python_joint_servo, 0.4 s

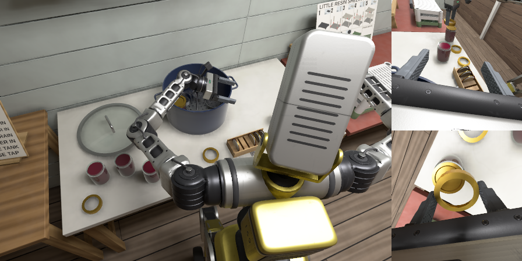R joints 70 69 -66 81 -98 93 -142, 458 -456 141, 1 0 -100, 46 89 1, 73. L joints 66 32 -64 76 -42 65 -75, 494 5 247, -17 -95 -25, -98 18 0, 96. Torso joints 355. Base. Camera -178 240 931, 58 -7 -81, -10 -99 2
right.servo_j([1.222, 1.199, -1.158, 1.422, -1.705, 1.627, -2.471])
right.gripper.move(0.073)
left.servo_j([1.160, 0.565, -1.125, 1.333, -0.725, 1.133, -1.315])
left.gripper.move(0.096)
torso.move(0.355)
base.move(0.000, 0.000, 0.000)

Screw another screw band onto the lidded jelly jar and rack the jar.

right.servo_j([1.204, 1.257, -1.157, 1.471, -1.685, 1.619, -2.821])
right.gripper.move(0.065)
